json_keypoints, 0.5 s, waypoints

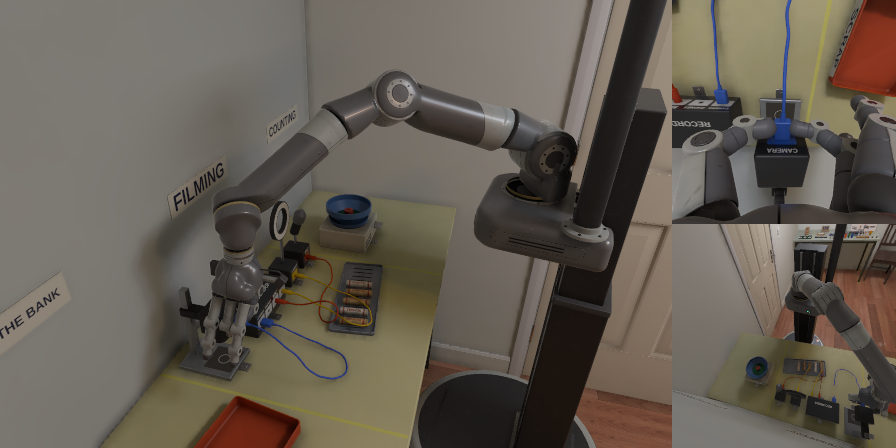R 560 527 132, 5 5 -100, -17 99 4, 14, tips 0 -21 157, 30 95 176, 0 16 159, -30 95 177. Base. Camera 5 1149 834, 40 -78 -49, -89 -45 -1
{"arm": {"points": [554.6, 521.7, 251.8, 563.1, 510.5, 131.4, 557.4, 544.2, 132.8], "thumb": [0.0, -21.3, 156.5], "index": [30.3, 95.2, 176.0], "middle": [0.0, 16.2, 159.0], "ring": [-30.3, 95.0, 176.6]}, "base": [0.0, 0.0, 0.000]}

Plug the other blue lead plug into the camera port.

{"arm": {"points": [559.8, 522.4, 251.7, 566.5, 517.7, 131.5, 563.2, 537.4, 132.2], "thumb": [0.0, -3.9, 147.0], "index": [30.3, 95.2, 176.1], "middle": [0.0, -10.8, 141.7], "ring": [-30.3, 94.9, 176.7]}, "base": [-0.2, 0.0, 0.001]}
